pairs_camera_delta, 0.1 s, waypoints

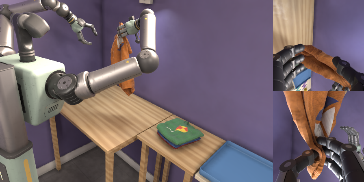R -91 -355 1267, -67 8 74, -67 35 -65, 2, tips 0 -6 143, 23 6 145, 0 13 147, -23 7 145. L -285 -337 1329, 61 55 57, 55 -81 20, 57, tips 0 38 145, 23 -37 147, 0 -37 146, -23 -37 147. Base. Camera 788, 6 -90 -43

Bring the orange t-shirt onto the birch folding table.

R: position x=+9 y=+4 z=-10 rotation rx=+0.6 ry=-0.4 rz=+0.5 grip=-2 thumb thumb_x=+0 thumb_y=+7 thumb_z=-3 index index_x=+0 index_y=-2 index_z=-1 middle middle_x=+0 middle_y=-9 middle_z=-3 ring ring_x=+0 ring_y=-1 ring_z=-1 | L: position x=+8 y=+3 z=-11 rotation rx=+0.6 ry=+0.0 rz=+0.3 grip=+1 thumb thumb_x=+0 thumb_y=+0 thumb_z=+0 index index_x=+0 index_y=-1 index_z=+0 middle middle_x=+0 middle_y=+0 middle_z=+0 ring ring_x=+0 ring_y=-1 ring_z=+0 | base forward=+0 left=+0 turn_left=-0.1
